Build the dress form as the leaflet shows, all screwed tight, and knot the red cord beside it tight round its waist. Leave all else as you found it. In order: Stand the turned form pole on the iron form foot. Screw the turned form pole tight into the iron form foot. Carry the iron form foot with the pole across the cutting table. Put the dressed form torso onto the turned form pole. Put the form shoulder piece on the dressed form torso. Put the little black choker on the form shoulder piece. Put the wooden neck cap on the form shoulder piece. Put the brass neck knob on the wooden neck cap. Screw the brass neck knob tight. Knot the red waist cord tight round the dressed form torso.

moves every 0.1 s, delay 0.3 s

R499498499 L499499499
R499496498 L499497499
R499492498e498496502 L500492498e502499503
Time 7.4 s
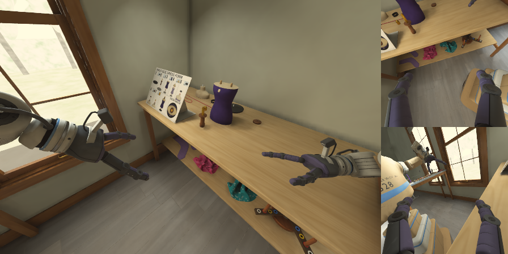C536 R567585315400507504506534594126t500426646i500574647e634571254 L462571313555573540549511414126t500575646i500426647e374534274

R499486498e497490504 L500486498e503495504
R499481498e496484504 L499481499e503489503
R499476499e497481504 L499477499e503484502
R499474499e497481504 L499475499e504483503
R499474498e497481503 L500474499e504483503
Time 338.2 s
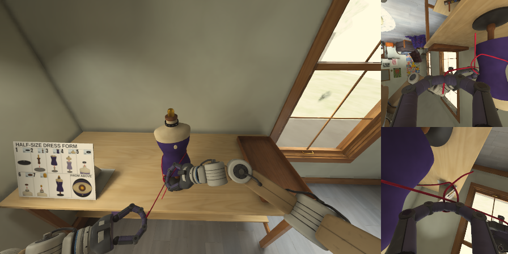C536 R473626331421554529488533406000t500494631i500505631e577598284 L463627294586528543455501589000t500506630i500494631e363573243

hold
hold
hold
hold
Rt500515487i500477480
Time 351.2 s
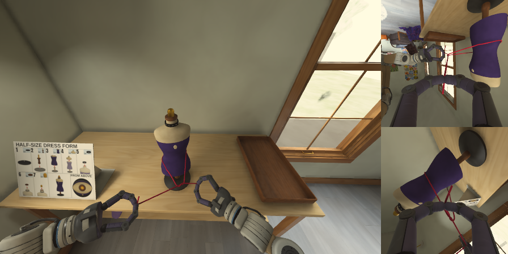C536 R506623324432517572462576447000t500494631i500507631e597615238 L458609298586518547452500588000t500506630i500494631e359564240

R515473500506506496500t500520483i500470474 L493483502501499498500t500480483i500529473
R515473502506505496500 L491483502t500479482i500530472
R514472502505505496500t500520482i500469473 L490483501501499499500t500478481i500531470
R516472504505505497500i500468472 L490484502502499498500t500478480i500532469
R516474504505504497500t500520482i500468471 L489485501t500477479i500532467
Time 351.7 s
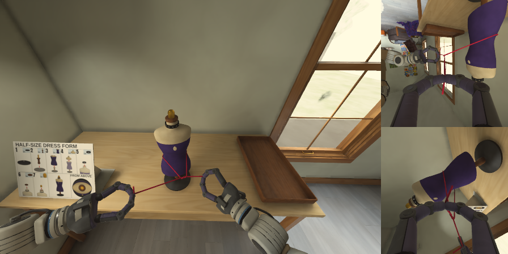C536 R511609323441514579466585459000t500495632i500507633e597615233 L457600301587514548452501587000t500507633i500495634e358559238

R509477501505502497500 L493486502501500499500t500479482i500532470
R505483502504502498500 L498490503
R503489502503502499500 L499494503
R502493500 L500496501t500500498i500501497
hold
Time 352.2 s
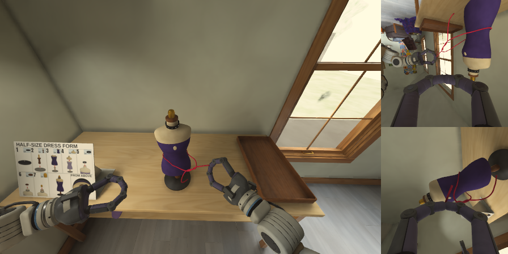C536 R517596325447511584470590469000t500495632i500507633e595616235 L452593303587511549451500587000t500504632i500495633e357553236

Li500501497
Lt500489492i500517487
Lt500486490i500522483
Lt500491494i500515489
Lt500497497i500508495
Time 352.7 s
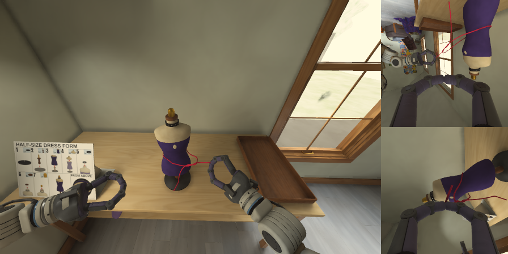C536 R517594326448510585470591471000t500495632i500507633e594616235 L452592304587511549451500587000t500506630i500493632e357553236

Lt500500499i500503498
Lt500500499
Li500502497
Lt500499499
hold
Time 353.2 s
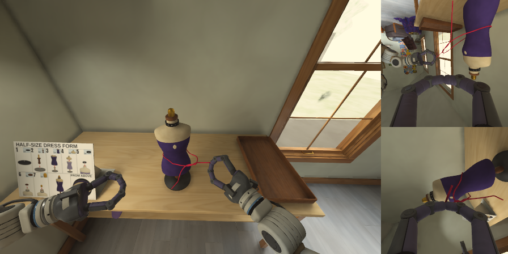C536 R517594326448510585470591471000t500495632i500507633e594616235 L452592304587511549451500587000t500506630i500494632e357553236

Li500503498
hold
hold
hold
hold
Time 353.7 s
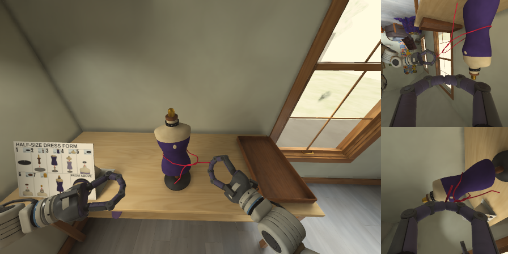C536 R517594326448510585470591471000t500495632i500507633e594616235 L452592304587511549451500587000t500506629i500493631e357553236

Lt500500499
hold
hold
hold
Lt500499500
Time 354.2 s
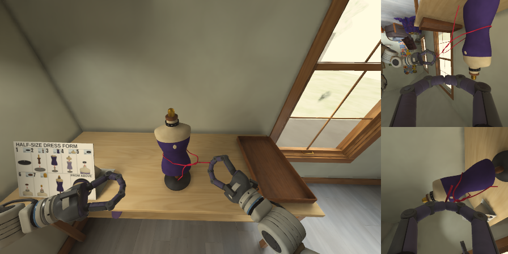C536 R517594326448510585470591471000t500495632i500507633e594616235 L452592304587511549451500587000t500507629i500493630e357553236

hold
hold
hold
hold
hold
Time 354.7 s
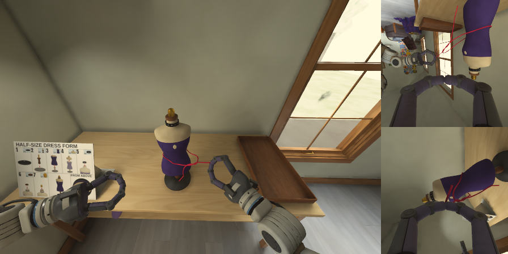C536 R517594326448510585470591471000t500495632i500507633e594616235 L452592304587511549451500587000t500507629i500494630e357553236

hold
hold
hold
hold
hold
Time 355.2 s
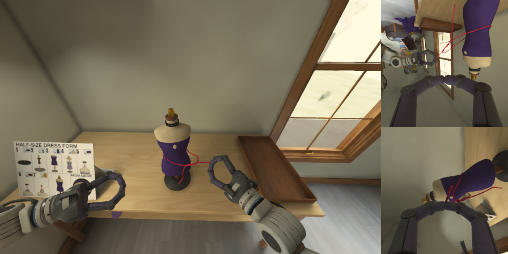C536 R517594326448510585470591471000t500495632i500507633e594616235 L452592304587511549451500587000t500507629i500494630e357553236

hold
hold
hold
hold
hold
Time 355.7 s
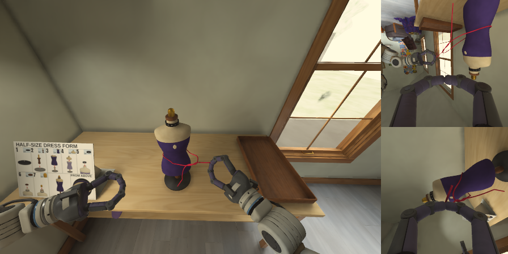C536 R517594326448510585470591471000t500495632i500507633e594616235 L452592304587511549451500587000t500507629i500494630e357553236

hold
hold
hold
hold
hold
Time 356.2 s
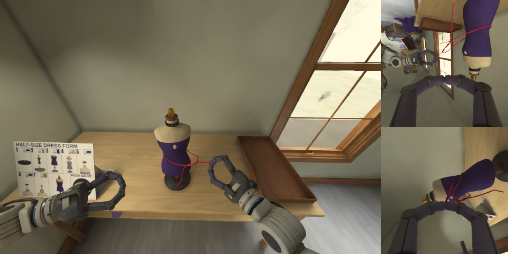C536 R517594326448510585470591471000t500495632i500507633e594616235 L452592304587511549451500587000t500507629i500494630e357553236

hold
hold
hold
hold
hold
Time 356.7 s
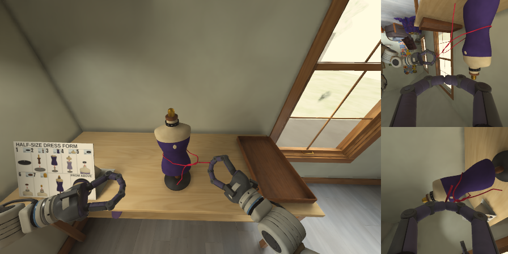C536 R517594326448510585470591471000t500495632i500507633e594616235 L452592304587511549451500587000t500507629i500494630e357553236

hold
hold
hold
hold
hold
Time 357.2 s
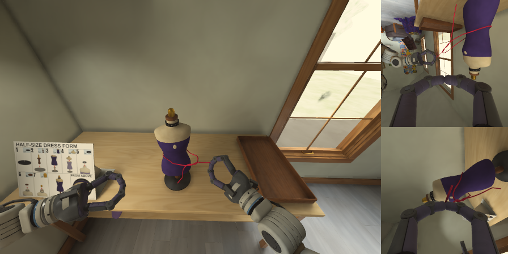C536 R517594326448510585470591471000t500495632i500507633e594616235 L452592304587511549451500587000t500507629i500494630e357553236

Lt500498500
hold
hold
Lt500499499
Lt500501500i500502500
